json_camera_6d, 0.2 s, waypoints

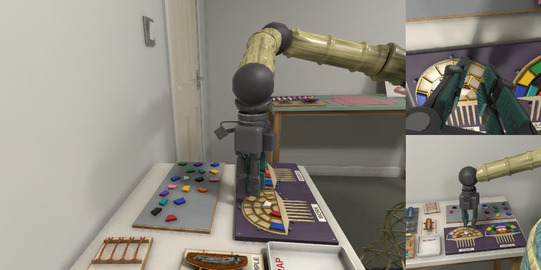R 114 115 572, 4 96 28, 51 -26 82, 24. Camera 338, -4 -96 -29
{"arm": {"position": [0.114, 0.115, 0.572], "rotation": [-0.859, -0.111, 0.500, 0.511, -0.265, 0.818], "gripper": 0.024}}

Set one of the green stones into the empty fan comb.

{"arm": {"position": [0.076, 0.102, 0.622], "rotation": [-0.857, -0.115, 0.502, 0.514, -0.268, 0.815], "gripper": 0.024}}
